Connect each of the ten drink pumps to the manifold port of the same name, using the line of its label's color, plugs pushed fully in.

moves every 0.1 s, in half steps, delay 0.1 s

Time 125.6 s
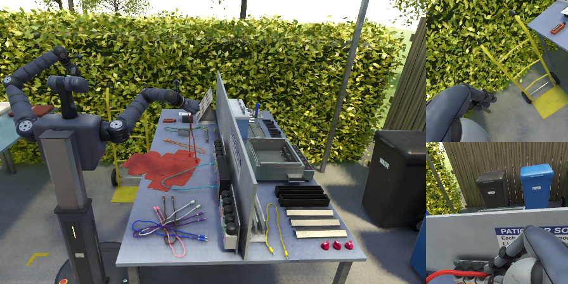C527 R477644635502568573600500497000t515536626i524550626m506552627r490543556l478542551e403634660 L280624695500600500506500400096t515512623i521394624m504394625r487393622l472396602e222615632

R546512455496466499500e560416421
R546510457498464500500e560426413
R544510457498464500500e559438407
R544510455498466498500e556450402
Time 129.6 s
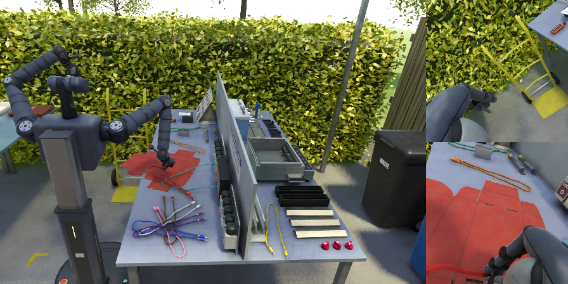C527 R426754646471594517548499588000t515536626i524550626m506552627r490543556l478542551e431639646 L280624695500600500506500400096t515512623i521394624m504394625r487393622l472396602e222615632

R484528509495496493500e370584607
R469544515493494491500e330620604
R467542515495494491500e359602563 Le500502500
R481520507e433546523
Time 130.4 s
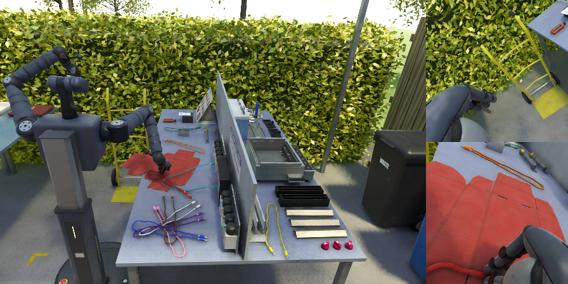C527 R421764649477597512544499590000t515536626i524550626m506552627r490543556l478542551e398663667 L280624695500600500506500400096t515512623i521394624m504394625r487393622l472396602e222615632

hold
R496498501
hold
hold
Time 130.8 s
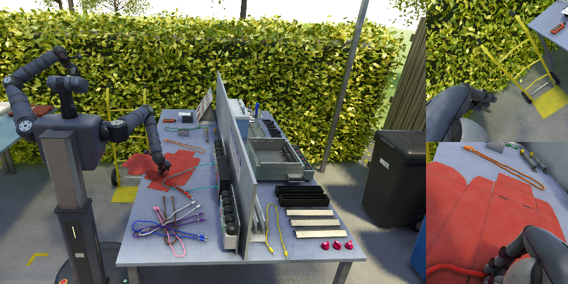C527 R420764649477597512544499590000t515536626i524550626m506552627r490543556l478542551e398662667 L279624696500600500506500400096t515512623i521394624m504394625r487393622l472396602e222615632

hold
hold
R500512500e487518504
R500522500t501517494i499496498m500495496r500500502l500499501e475538504
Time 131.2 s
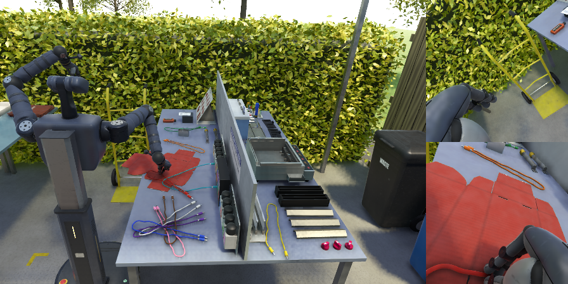C527 R420764649477597512544499590000t515536626i524550626m506552627r490543556l478542551e398662667 L280624695500600500506500400096t515512623i521394624m504394625r487393622l472396602e222615632

R500516500t500504497i500506500m500505498r500498506l501498505e479530502
R500506500t500495498i500513500m500512499r500498505e493506503
Rt500493498i500514499m500514500r500498507l501498507
Rt500491500i500513499m500513501
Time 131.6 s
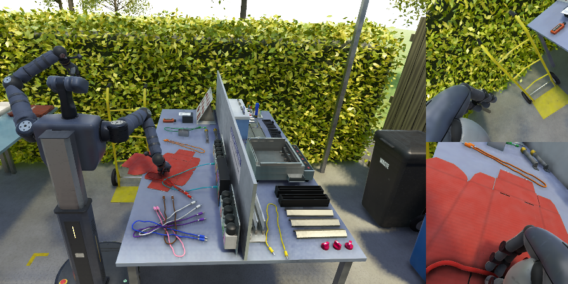C527 R420767649477597512544500590007t515535624i524557626m506557624r490541561l479540555e394668667 L279624695500600500506500400096t515512623i521394624m504394625r487393622l472396602e222615632

Rt500495500i500506500m500511501r500500504
Rt500499500i500501500m500509501
Rm500507501
Rm500505502
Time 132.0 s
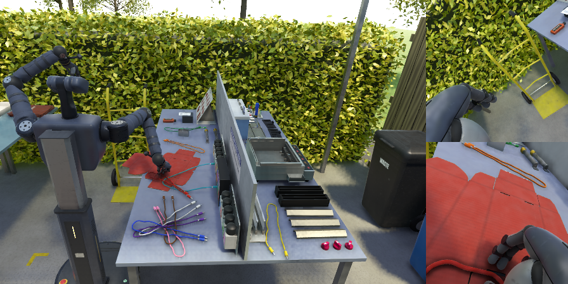C527 R420767649477597512544500590023t515528624i524566625m506567624r490541566l479539559e394667667 L280624695500600500506500400096t515512623i521394624m504394625r487393622l472396602e222615632

R500496500m500503502
R500472500
R500446500m500498501
R500434500m500495500e487442504
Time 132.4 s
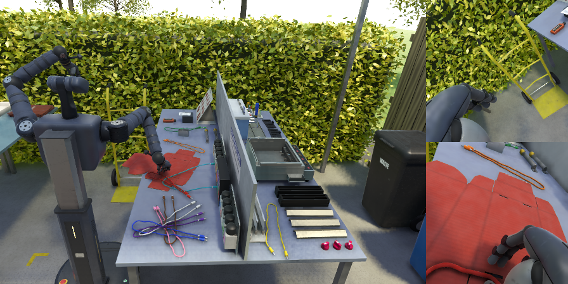C527 R420762649477597512544499590024t515529624i524565625m506570626r490541566l479539559e394665668 L280624695500600500506500400096t515512623i521394624m504394625r487393622l472396602e222615632

R500436500e492440501
R500462500m500497499e494466499
R500490498
R500500500
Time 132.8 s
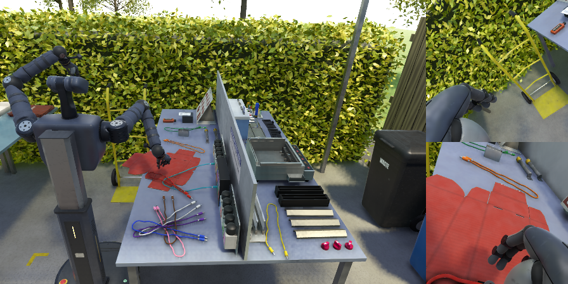C527 R420752649478597512544499590021t515529624i524565625m506566626r490541566l479539559e391655668 L279624695500600500506500400096t515512623i521394624m504394625r487393622l472396602e222615632

hold
hold
hold
R500500498
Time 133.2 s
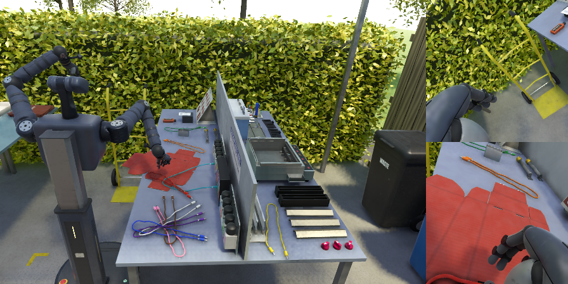C527 R420752649477597512544499590021t515529624i524565625m506565625r490541566l479539559e391655668 L280624695500600500506500400096t515512623i521394624m504394625r487393622l472396602e222615632

hold
R502500498
hold
hold
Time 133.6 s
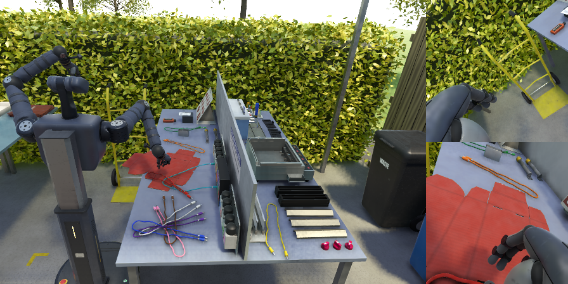C527 R421752649477597512544500590021t515529624i524565625m506565625r490541566l479539559e392655668 L280624695500600500506500400096t515512623i521394624m504394625r487393622l472396602e222615632

hold
Rt500499501i500502501m500499500
Rt500490502i499512503m499493496
Rt500476502i496526502m499480476
Rt500466500i493534499m500478459
Rt500468497i494528496m501487461
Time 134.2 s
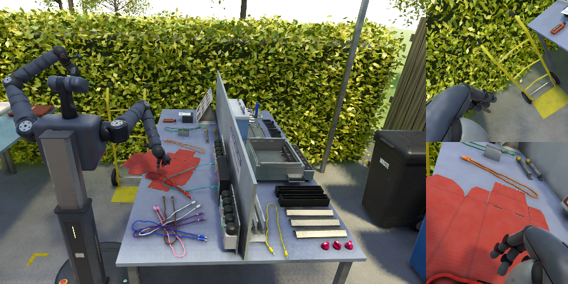C527 R421752649477597512544499590032t515520626i523577628m505556618r490541566l479539559e392655668 L280624695500600500506500400096t515512623i521394624m504394625r487393622l472396602e222615632

Ri495516496m501499475
Rm500501488
Rm500501494
hold
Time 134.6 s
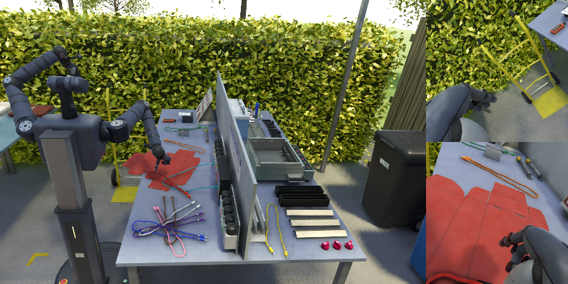C527 R421752649477597512544499590071t515488623i516605624m506544576r490541566l479539559e392655668 L280624695500600500506500400096t515512623i521394624m504394625r487393622l472396602e222615632

R504488501t500508501i499491501
R511466504t500512501i499489501
R519444507t500514501i500488501
R525426510t500513500i500487500e490434490
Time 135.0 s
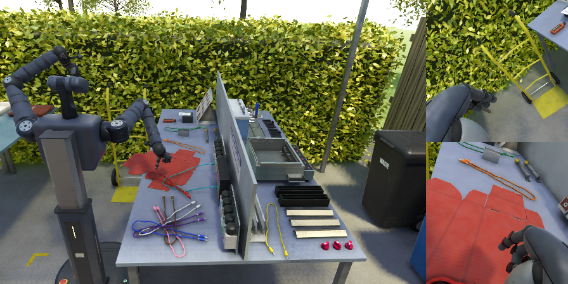C527 R422747650477597512544499590058t515497624i515596625m506544575r490541566l479539559e391652668 L280624695500600500506500400096t515512623i521394624m504394625r487393622l472396602e222615632

R525424510t500513500i500487500e488430488
R521436508t500513500i500488500e488442488
R515458505t500513500i500487500
R508482501t500511500i500488500
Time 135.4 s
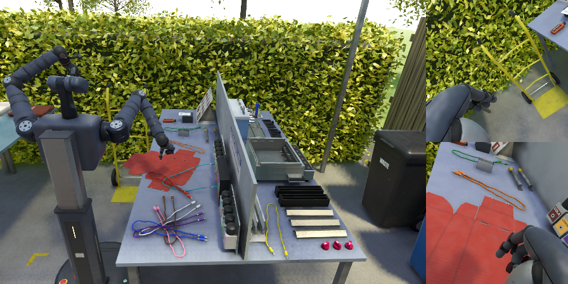C527 R427732652477597512544499590035t515512624i515581625m506544575r490541566l479539559e388638665 L280624695500600500506500400096t515512623i521394624m504394625r487393622l472396602e222615632

Rt500509500i500488500
Rt500508500i500490500
Rt500508500i500495500
Rt500503500i500496500
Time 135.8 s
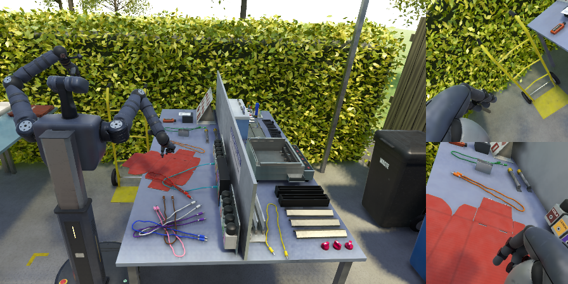C527 R428731652477597512544500590017t515524624i515567625m506544574r490541566l479539559e388636665 L280624695500600500506500400096t515512623i521394624m504394625r487393622l472396602e222615632

Rt500504500
Rt500502499i500496499
Rt500502500i500499500
R500502500498502502500
R502502498497504506500e500506502
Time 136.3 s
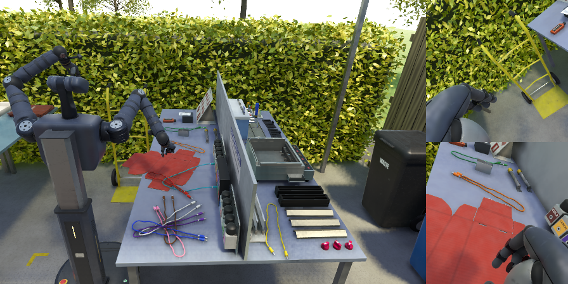C527 R428731652477597512545500589010t515528624i515564625m506544574r490541566l479539559e388637665 L280624695500600500506500400096t515512623i521394624m504394625r487393622l472396602e222615632

R502502498499508508500
R503504494496510510500e499514504
R503506494496512511500e495520505
R503506492496516513500e497520506
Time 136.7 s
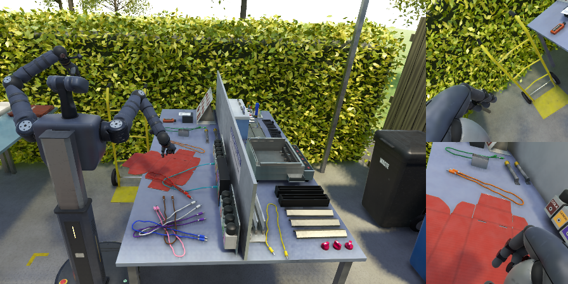C527 R428731651472596511549504587011t515528624i515565626m506544574r490541566l479539559e388638665 L280624695500600500506500400096t515512623i521394624m504394625r487393622l472396602e222615632

R505506493493520517500e499522504
R508508491493520519500e499524508
R508510489491522519500e499528506
R510510488490528521500e497532508
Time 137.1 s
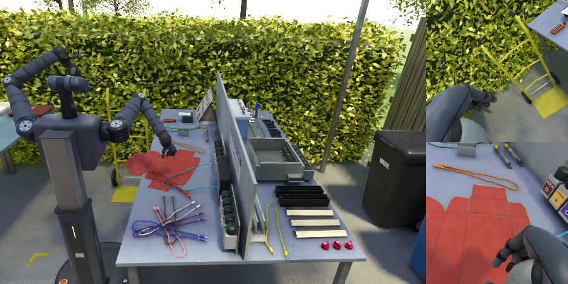C527 R429733649461591511561517578011t515528624i515565626m506544574r490541566l479539559e388643667 L280624695500600500506500400096t515512623i521394624m504394625r487393622l472396602e222615632

R510510490490530521500e497534506
R512512488488532522500e499532506
R513512486486534522500e497536506
R515512484484538522500e493542505
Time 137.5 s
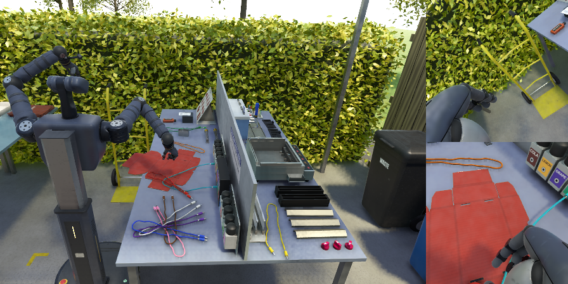C527 R431735647450586513572532562011t515528624i515565626m506544574r490541566l479539559e387650668 L280624695500600500506500400096t515512623i521394624m504394625r487393622l472396602e222615632

R517512483484542524500e497544504
R517514483482544521500e498542502
R520514481480546521500e496546501
R522514479478548519500e496548499
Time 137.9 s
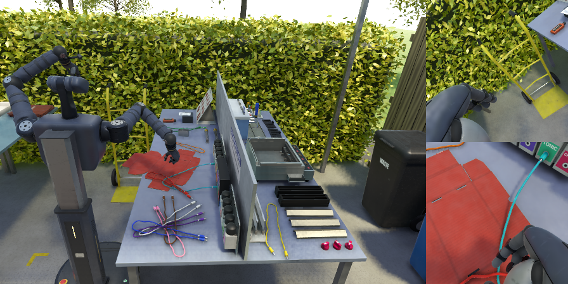C527 R435738643441578521580553528010t515528624i515565626m506544574r490541566l479539559e387660669 L280624695500600500506500400096t515512623i521394624m504394625r487393622l472396602e222615632

R524516478477550516500e496550497
R525516476477552514500e497554495
R527514474476556512500e499548494
R527516472474556510500e497552491
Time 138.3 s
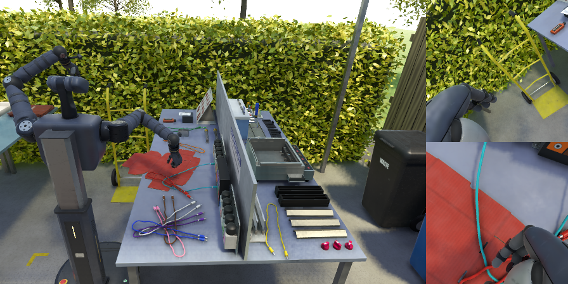C527 R440741638441575531575564486010t515528624i515565626m506544574r490541566l479539559e386671668 L280624695500600500506500400096t515512623i521394624m504394625r487393622l472396602e222615632

R528516470472556507500e498552489
R528514468473558503500e498552487
R528514466472558499500e496550487
R529512464470558497500e496550485
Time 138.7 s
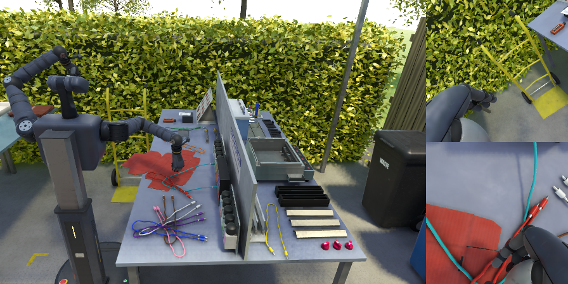C527 R447745632454580538557560443010t515528624i515565626m506544574r490541566l479539559e386682666 L280624695500600500506500400096t515512623i521394624m504394625r487393622l472396602e222615632

R531510465471558493500e499548484
R529510462471556489500e499546482
R527508460472554487500e499546480
R527504460473554483500e500546478
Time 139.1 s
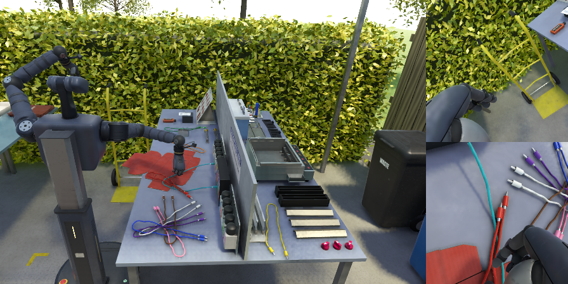C527 R454748624475591534528540413010t515528624i515565626m506544574r490541566l479539559e386693662 L280624695500600500506500400096t515512623i521394624m504394625r487393622l472396602e222615632

R527502462473552481500e498544477
R525500462471548479500e498540477
R523498461472546477500e498538477
R521496463476542475500e498536479
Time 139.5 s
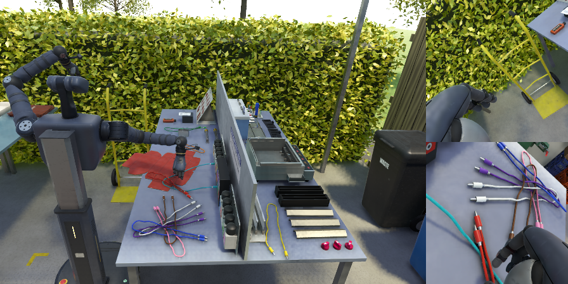C527 R461748614500598518496518402010t515528624i515565626m506544574r490541566l479539559e385703657 L280624695500600500506500400096t515512623i521394624m504394625r487393622l472396602e222615632

R520494465476538474500e498534477
R518492469477536472500e498532477
R515490470479534472500e498530479
R513490472480530474500e499528480
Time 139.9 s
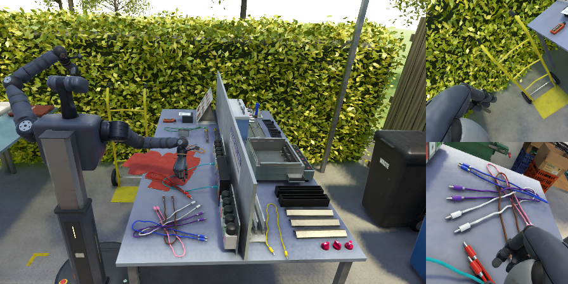C527 R466747606523597497470504405010t515528624i515565626m506544574r490541566l479539559e385710652 L280624695500600500506500400096t515512623i521394624m504394625r487393622l472396602e222615632

R512490476482526475500e499524480
R512490478484522477500e499520482
R509490481486520477500e501518484
R507490483487518480500e499518484
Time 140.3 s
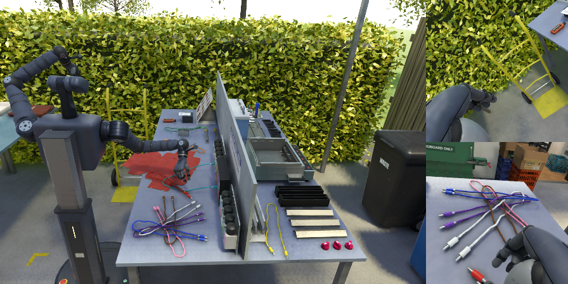C527 R470744600539589478452499412010t515528624i515565626m506544574r490541566l479539559e385716648 L280624695500600500506500400096t515512623i521394624m504394625r487393622l472396602e222615632

R504492487489514482500
R506494489493510484500
R504494490494508489500
R503494492493508491500
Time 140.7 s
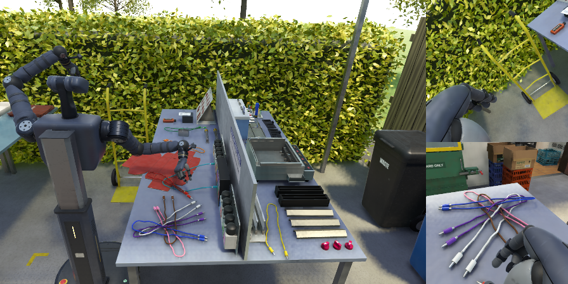C527 R472742597548582467443500418010t515528624i515565626m506544574r490541566l479539559e385719645 L280624695500600500506500400096t515512623i521394624m504394625r487393622l472396602e222615632

hold
R500498498498502498500
hold
hold
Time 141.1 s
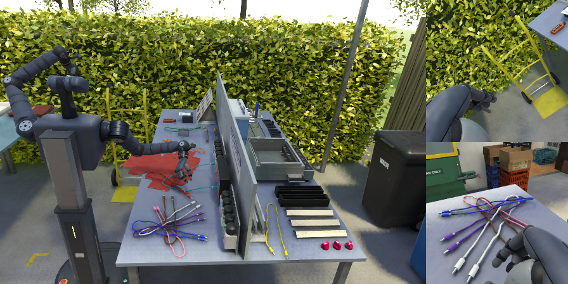C527 R472741596549579463441500419010t515528624i515565626m506544574r490541566l479539559e385720644 L280624695500600500506500400096t515512623i521394624m504394625r487393622l472396602e222615632

R494522497500506500500
R487544494500512500500
R483562491500518500500
R479572490500522500500
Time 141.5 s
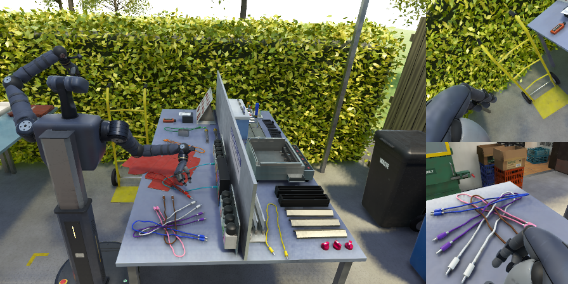C527 R470748595547579460436500423010t515528624i515565626m506544574r490541566l479539559e385721643 L280624695500600500506500400096t515512623i521394624m504394625r487393622l472396602e222615632

R481566491500520500500
R485550493500516500500
R492526497
R498508498502502500500
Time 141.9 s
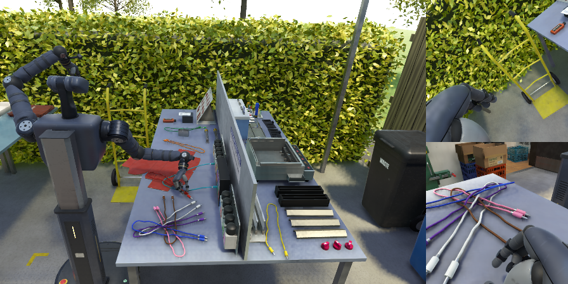C527 R466761593541578454426500433010t515528624i515565626m506544574r490541566l479539559e386723640 L280624695500600500506500400096t515512623i521394624m504394625r487393622l472396602e222615632

hold
R500498500
hold
hold
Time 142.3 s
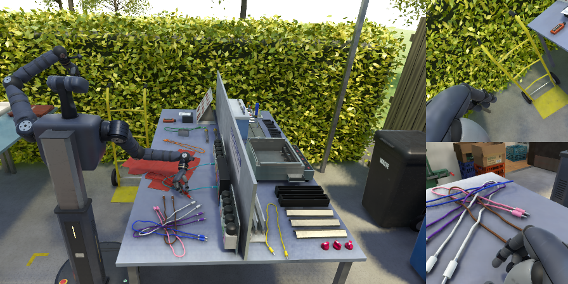C527 R466761593541579454426500433010t515528624i515565626m506544574r490541566l479539559e386723640 L280624695500600500506500400096t515512623i521394624m504394625r487393622l472396602e222615632

hold
R502500502
hold
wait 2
R519502493500494500500
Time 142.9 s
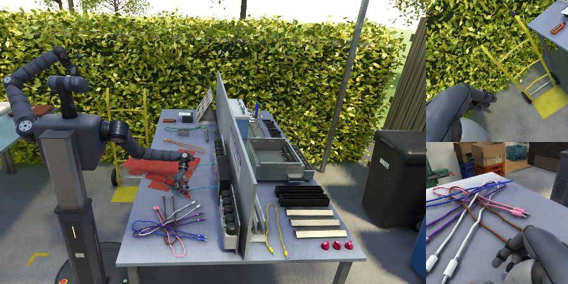C527 R466761593541579454426500433010t515528624i515565626m506544574r490541566l479539559e386723640 L280624695500600500506500400096t515512623i521394624m504394625r487393622l472396602e222615632

R537508488500488500500
R534516490500488500500
R523520494500490500500
R513522496
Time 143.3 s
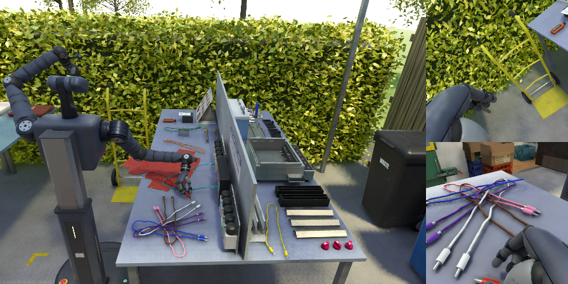C527 R472763591544579457430500428010t515528624i515565626m506544574r490541566l479539559e389724638 L280624695500600500506500400096t515512623i521394624m504394625r487393622l472396602e222615632

R500522498
R491516492
R485508483
R481502478
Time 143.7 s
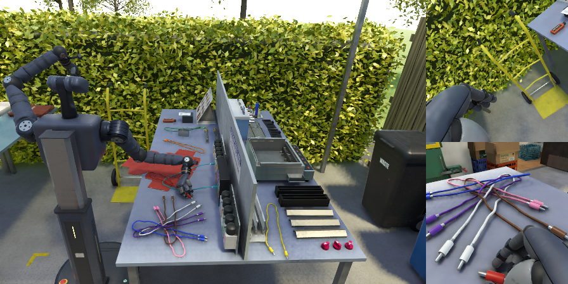C527 R473767591545579458432500427010t515528624i515565626m506544574r490541566l479539559e389726636 L280624695500600500506500400096t515512623i521394624m504394625r487393622l472396602e222615632

R481500480
R488500490
hold
hold
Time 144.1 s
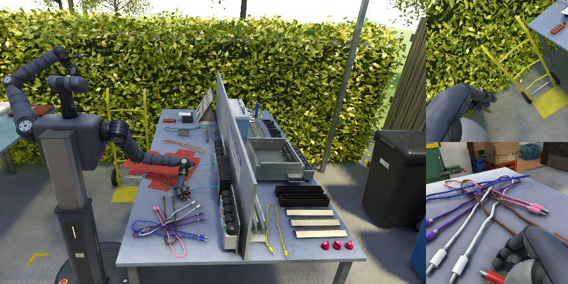C527 R470768587545579458432500427011t515528624i515565626m506544574r490541566l479539559e386727635 L280624695500600500506500400096t515512623i521394624m504394625r487393622l472396602e222615632

hold
hold
R499500506500508498500
R496502513500516498500
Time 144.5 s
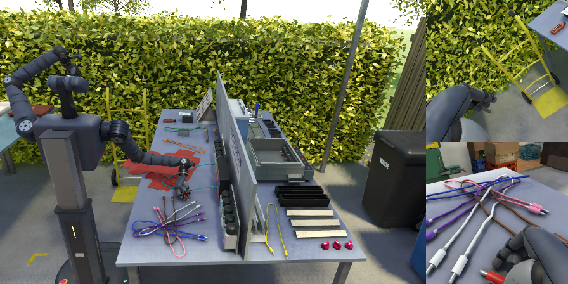C527 R470768587545579458432500427010t515529624i515565626m506544574r490541566l479539559e386727635 L280624695500600500506500400096t515512623i521394624m504394625r487393622l472396602e222615632

R493502517500520498500
R495504515502518498500
R497504508
Ri499501500
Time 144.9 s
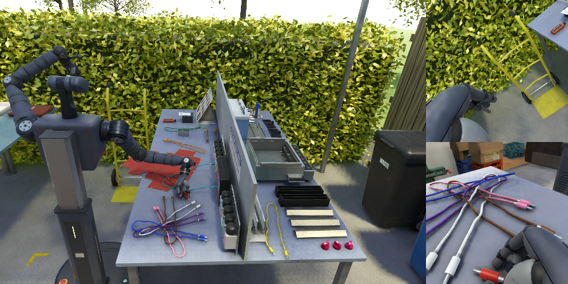C527 R468768590541578453423502436010t515529624i516564625m506544574r490541566l479539559e390725637 L280624695500600500506500400096t515512623i521394624m504394625r487393622l472396602e222615632

Ri499501500
hold
hold
Ri499502500
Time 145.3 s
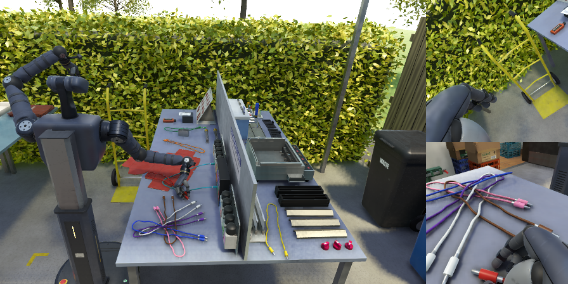C527 R468768590540578453422502437010t515529624i516564625m506544574r490541566l479539559e390725638 L280624695500600500506500400096t515512623i521394624m504394625r487393622l472396602e222615632

Rt499500500
Rt499502500i499500500
Rt499505500i500497501
hold
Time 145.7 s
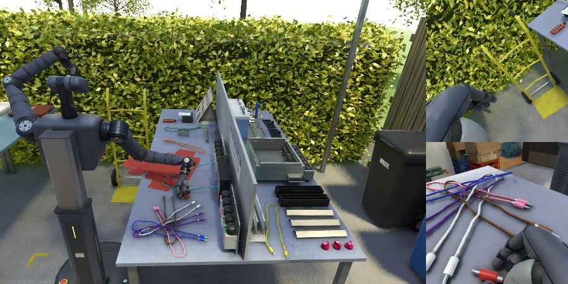C527 R468768590540578453422502437010t515529625i515564625m506544574r490541566l479539559e390725638 L280624695500600500506500400096t515512623i521394624m504394625r487393622l472396602e222615632

R500504502500500500500t499505500i500495500
Rt500505500i501493500
Rt500505500i501493500
R502504500502500500500t500508497i501491497m500500499
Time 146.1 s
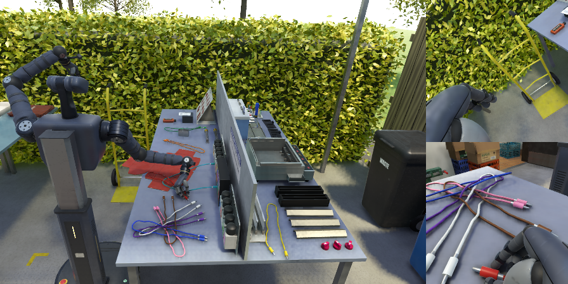C527 R468768590540578452422502437003t515534625i516560627m506544574r490541566l479539559e390725638 L279624695500600500506500400096t515512623i521394624m504394625r487393622l472396602e222615632

Rt502521491i504479490m500500497r500500498l500501498
Rt504533484i506468482r500500497l501500497
Rt504534483i505468482m500500497
Rt504534483m500500497r500500497l501500497
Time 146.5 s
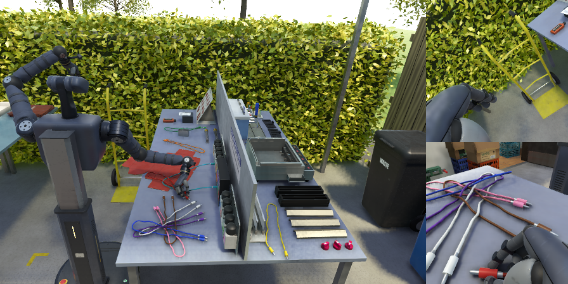C527 R468768590540578453422502437000t515535624i519557625m506544572r490541563l479539557e390725638 L280624695500600500506500400096t515512623i521394624m504394625r487393622l472396602e222615632

Rt505533484m500500497r500500497
Rm500500497l500500498
Rm500500497r499500497l500500498
R500486500500496502500
